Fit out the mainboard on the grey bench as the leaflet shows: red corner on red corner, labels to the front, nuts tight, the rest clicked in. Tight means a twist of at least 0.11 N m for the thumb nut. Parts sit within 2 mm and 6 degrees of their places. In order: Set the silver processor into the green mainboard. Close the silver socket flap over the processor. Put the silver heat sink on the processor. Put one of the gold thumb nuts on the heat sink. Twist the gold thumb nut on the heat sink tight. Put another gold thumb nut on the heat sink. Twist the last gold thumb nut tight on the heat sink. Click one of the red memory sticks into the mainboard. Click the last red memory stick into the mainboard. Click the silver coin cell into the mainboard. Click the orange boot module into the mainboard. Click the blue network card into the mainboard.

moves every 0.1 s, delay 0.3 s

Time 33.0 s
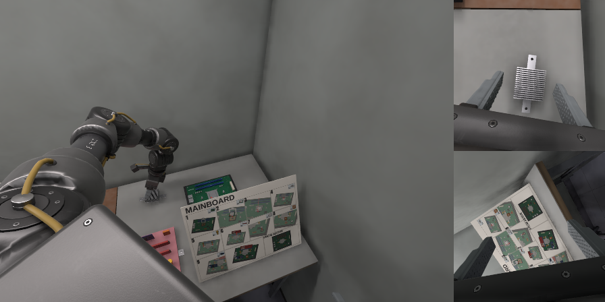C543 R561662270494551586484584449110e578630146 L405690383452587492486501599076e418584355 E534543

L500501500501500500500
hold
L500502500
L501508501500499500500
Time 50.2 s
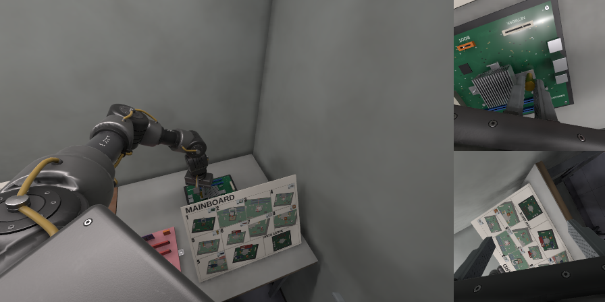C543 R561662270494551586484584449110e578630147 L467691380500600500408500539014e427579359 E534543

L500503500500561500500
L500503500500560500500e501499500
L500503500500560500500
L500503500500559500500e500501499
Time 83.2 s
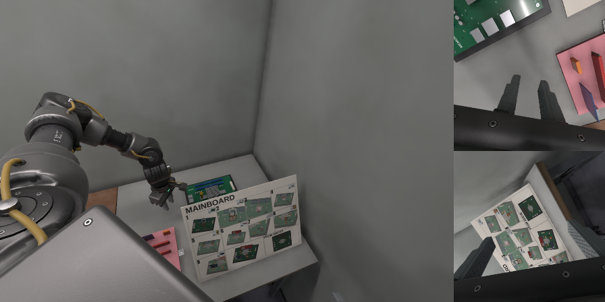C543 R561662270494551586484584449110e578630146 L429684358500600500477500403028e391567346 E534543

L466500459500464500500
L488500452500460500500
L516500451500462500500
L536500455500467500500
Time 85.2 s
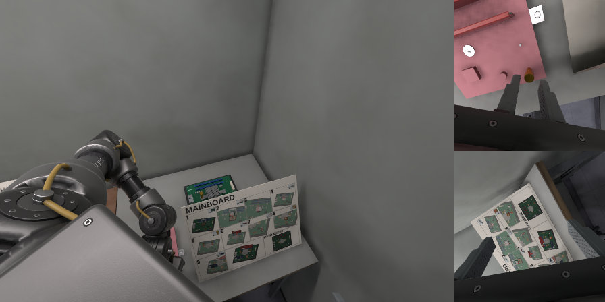C543 R561662270494551586484584449110e578630146 L449689298500600500598500481028e412595348 E534543

L499515500
L500513499
L500508500
hold
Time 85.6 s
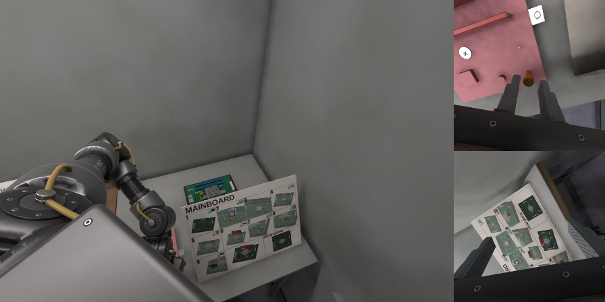C543 R561662270494551586484584449110e578630146 L449694299500600500598500480028e411597347 E534543

hold
L500499500500500500472
hold
hold
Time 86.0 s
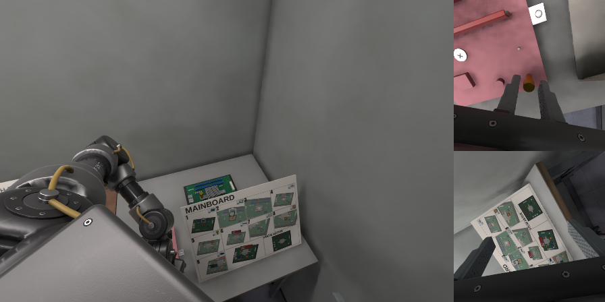C543 R561662270494551586484584449110e578630146 L449696299500600500598500481028e411597346 E534543

hold
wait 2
L500488499
L498474501500498500500
L489462510500490500500
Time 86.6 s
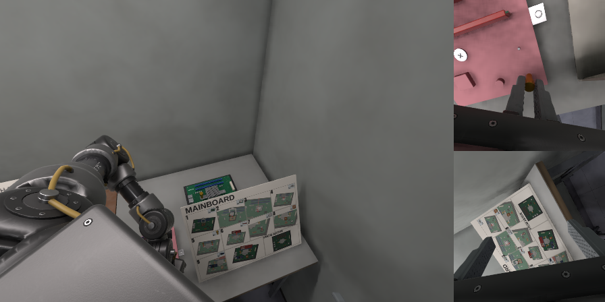C543 R561662270494551586484584449110e578630146 L449696299500600500598500481014e411597346 E534543

L477459521500480500500
L464470531500470500500
L454485539499463500500
L449495543499459500500
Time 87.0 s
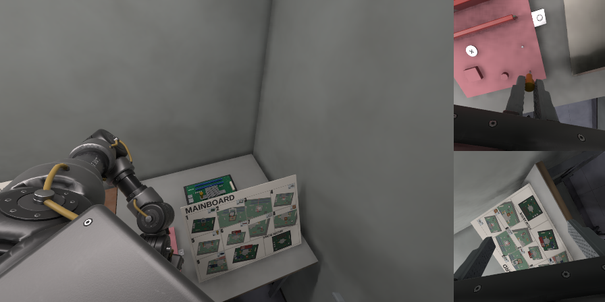C543 R561662270494551586484584449110e578630146 L446684301500600500599500490014e403586348 E534543

L450498544500458500500
L451499545501458500500
L452499545501458500500
L452500544500457501500
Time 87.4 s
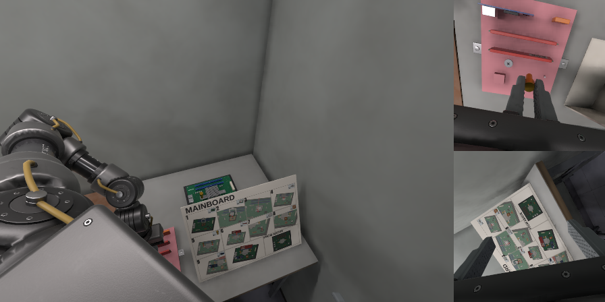C543 R562662270494551586484584449110e579630146 L428678318500600499590500543014e378567335 E534543

L458500545500456501500
L484500544500453500500
L513500543500450500500
L540500537500452501500e526515530
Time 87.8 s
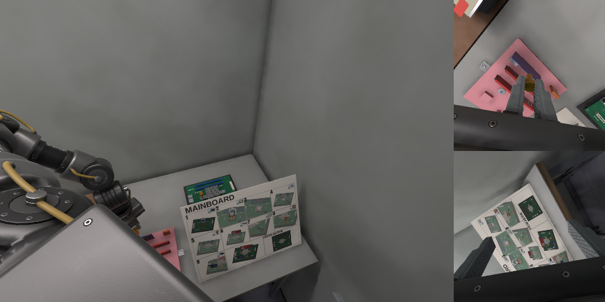C543 R561662270494551586484584449110e578630146 L407678336500600499548500588014e369559326 E534543

L555499531500456501500e535515536
L562499529500458501500e541517537
L560500527500458501500e544516535
L560500526500458500500
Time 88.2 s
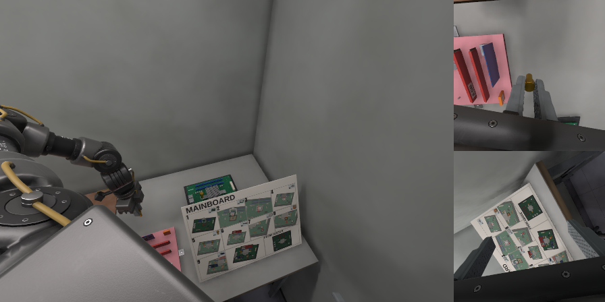C543 R561662270494551586484584449110e579630146 L415678353501600500481500598014e379563336 E534543

L561499527500458500500
L561500527500458500500
L560500527500459500500
L561499527500458500500
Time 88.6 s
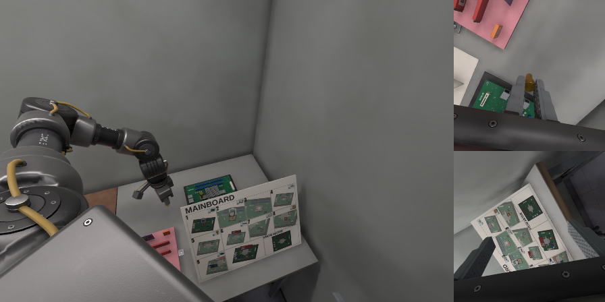C543 R561662270494551586484584449110e578630146 L440678365500600500428500569014e398570350 E534543

L560499527501458500500e556511516
L559501527501458500500e560511513
L559502527501460500500
L552509524501465500500e556526499
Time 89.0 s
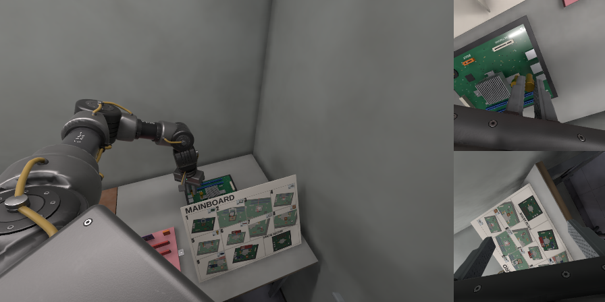C543 R561662270494551586484584449110e578630146 L466678376500600499401500516014e421576358 E534543

L541518519501472500500e547537490
L521525509500483500500
L505524503
L499515501
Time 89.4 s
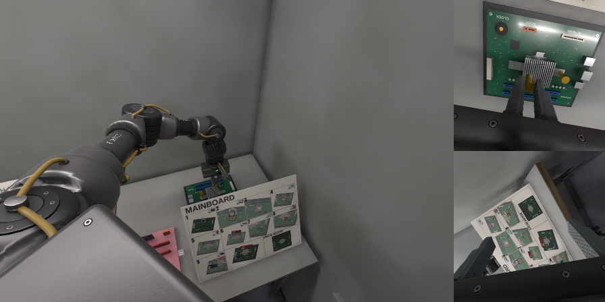C543 R561662270494551586484584449110e578630146 L489680387500600500408500462014e445586358 E534543

hold
L499500500
L499500500500500500500
hold
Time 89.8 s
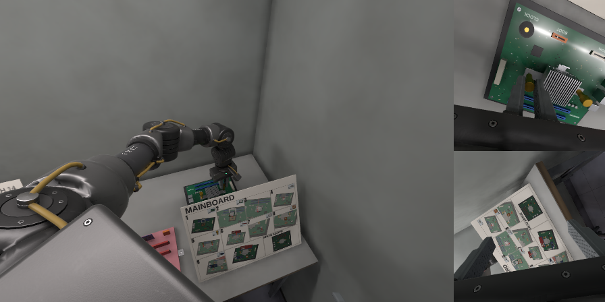C543 R561662270494551586484584449110e578630146 L493688388500600500412500453014e450591356 E534543

L500502500500505500500
L500503499500509500500
L499504499500507500500
L500504500
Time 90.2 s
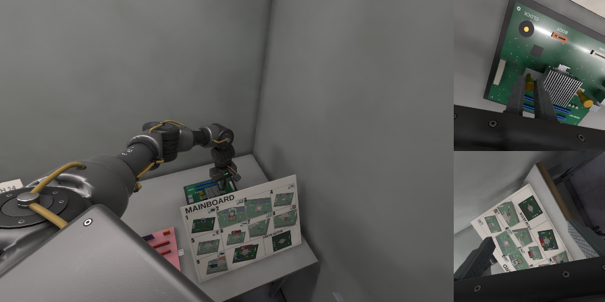C543 R561662270494551586484584449110e578630146 L492689388500600500411500454014e449591356 E534543

L500504500
L500503500500503500500
L500502500500516500500
L499502500500531500500
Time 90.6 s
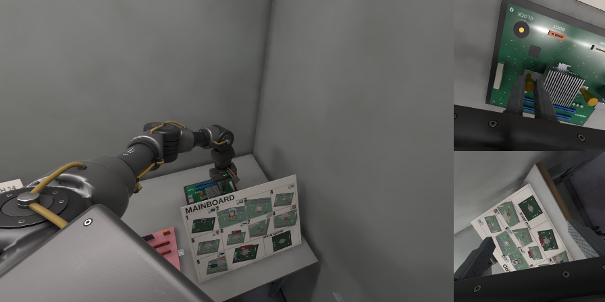C543 R561662270494551586484584449110e578630146 L492690388500600500408500461014e450592356 E534543

L499502500500545500500
L499503500500554500500
L499503500500559500500e503489504
L499503500500559500500
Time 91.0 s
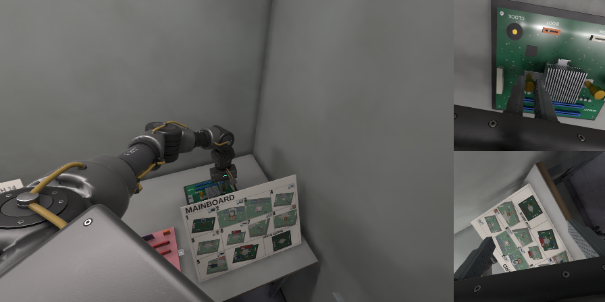C543 R561662270494551586484584449110e578630147 L492691388500600500400500491014e451591357 E534543

L499503500500560500500
L499503501500559500500
L500503501500559500500e508488503
L500503501501560500500
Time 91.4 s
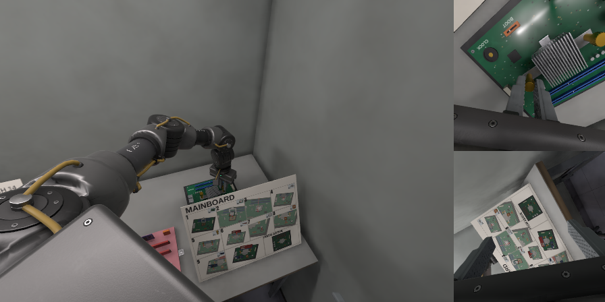C543 R561662270494551586484584449110e578630147 L492691388500600500427500568014e452586359 E534543

L500503501501560500500
L500503501500559500500
L500502501500560500500
L500502501500559500500e506495501
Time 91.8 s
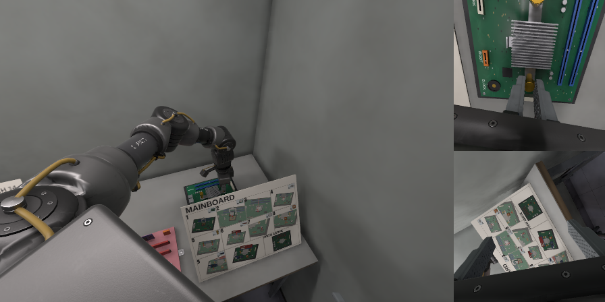C543 R561662270494551586484584449110e578630147 L492691389500600500504500600014e455581360 E534543

L500502501501560500500e503500501
L500502500501560500500e501501500
L500502500501560500500e501501500
L500502500500559500500e503501500
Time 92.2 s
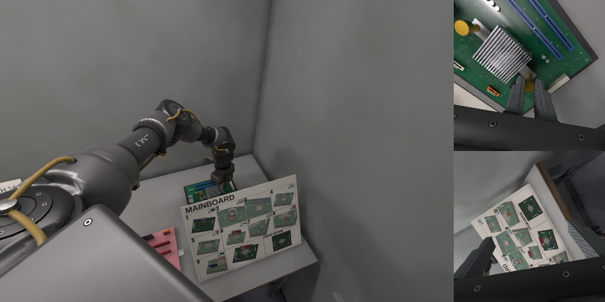C543 R561662270494551586484584449110e578630146 L492691389500600499578500563014e457578360 E534543

L500502500500559500500e502501500
L500502500500560500500e500501499
L500502500500560500500e500502499
L500502500500560500500e500502499
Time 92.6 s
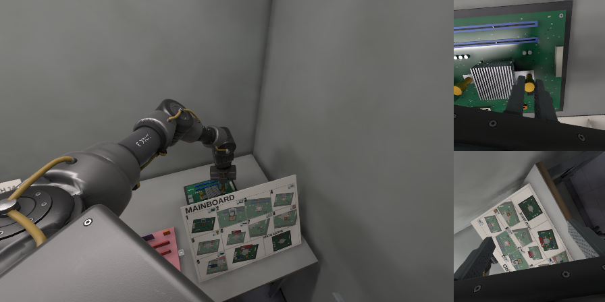C543 R561662270494551586484584449110e578630146 L492691389500600500598500482014e458578360 E534543

L500502499500560500500e500502500
L500502499500560500500e500503500
L500502499500559500500e500501500
L500502499500558500500e501500500
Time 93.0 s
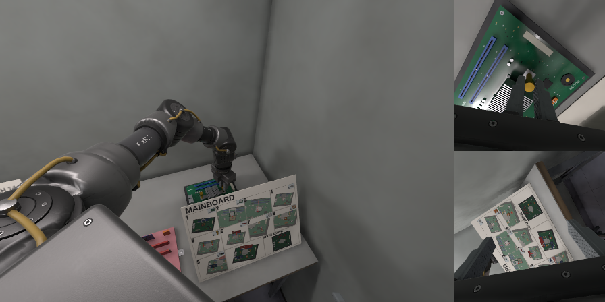C543 R561662270494551586484584449110e578630146 L492691389500600500550500413014e458578360 E534543

L499502499500552500500e500501500
L499502500500542500500
L499502500500524500500
hold
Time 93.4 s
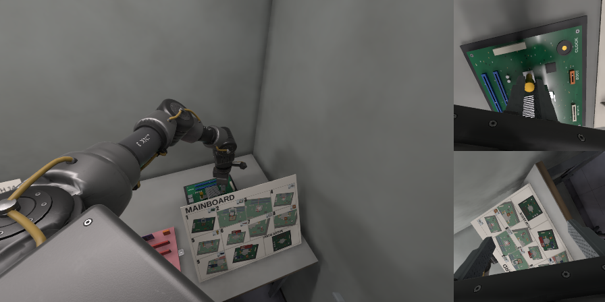C543 R561662270494551586484584449110e578630146 L492691388500600500468500405014e458578360 E534543

hold
hold
L500503500500500500510
L500503500500500500508
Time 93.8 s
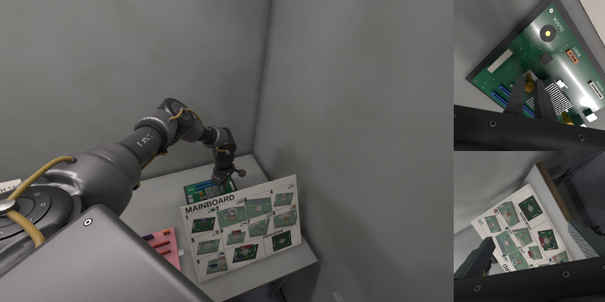C543 R561662270494551586484584449110e578630146 L492691388500600500442500418014e458577360 E534543

L500502500
hold
L500499500500491500500
L500499500500476500500
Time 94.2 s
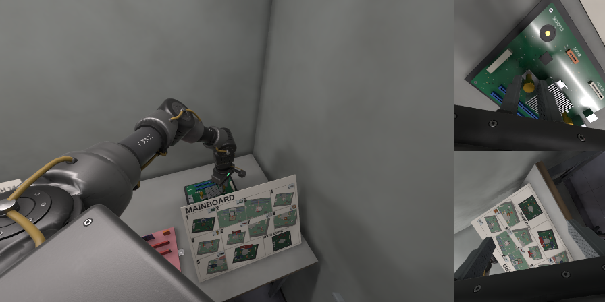C543 R561662270494551586484584449110e578630146 L492692388500600500442500418022e458578360 E534543

L500500500500461500500
L499500500500449500500
L499500500500442500500
L499500500500441500500
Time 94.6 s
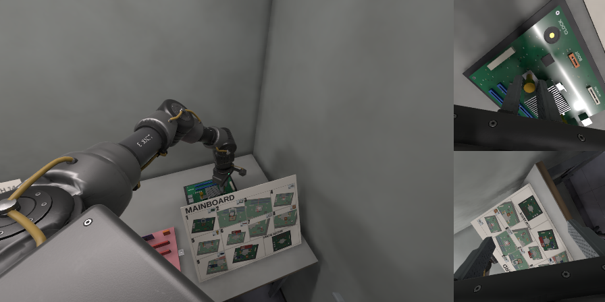C543 R561662270494551586484584449110e578630146 L492691388500600500462500408022e457580360 E534543

L500500500500440500500
L500499500500441500500
L500500500500441500500
L500500500500441500500
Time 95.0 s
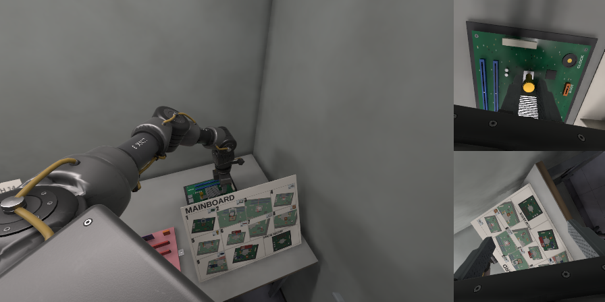C543 R561662270494551586484584449110e578630146 L492691388500600500542500409022e454585358 E534543

L500500500500440500500
L501500500500441500500
L500500500500441500500
L500500500500441501500
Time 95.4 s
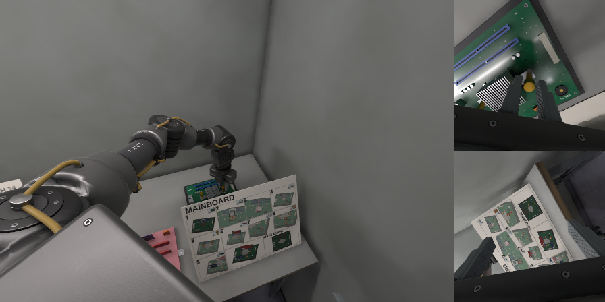C543 R561662270494551586484584449110e578630146 L492691388500600500596500474022e451589357 E534543

L500500500500440501500
L500500499500440500500
L500499500500440500500
L500499500500440500500
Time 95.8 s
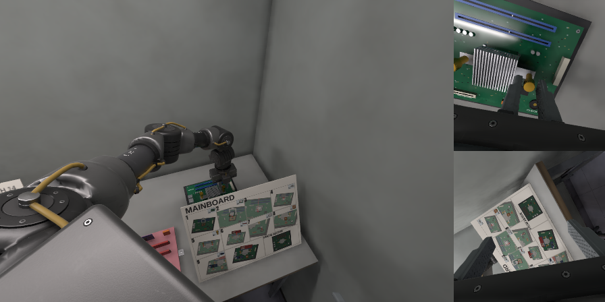C543 R561662270494551586484584449110e578630146 L492691388500600500583500556022e451594355 E534543

L501500500500440500500
L500500500500441500500
L500500500500441500500
L499500500500441500500
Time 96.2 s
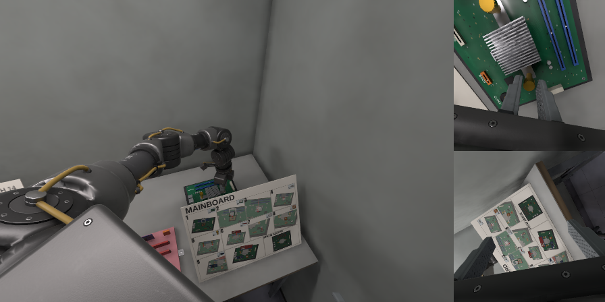C543 R561662270494551586484584449110e578630146 L492691388500600500510500600022e450598353 E534543

L500500500500441500500
L500500500500440500500e500506496
L500500500500445500500
L500500500500454500500
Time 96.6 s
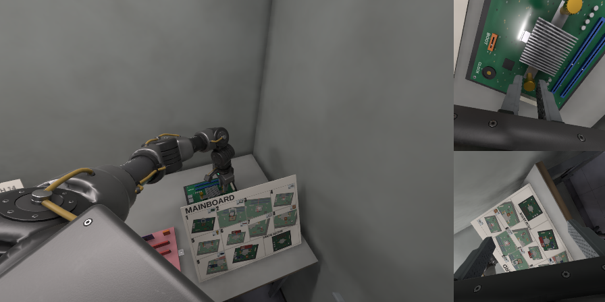C543 R561662270494551586484584449110e578630146 L492691388500600500431500572022e450602350 E534543

L500500499500467500478
L500499500500484500500
hold
hold
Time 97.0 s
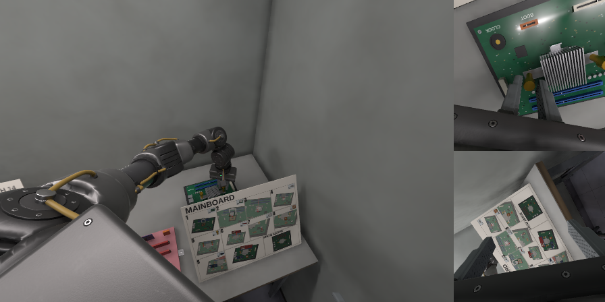C543 R561662270494551586484584449110e578630146 L492691388500600500400500506022e450604349 E534543

hold
hold
L500501500500509500500
L500502500500523500500
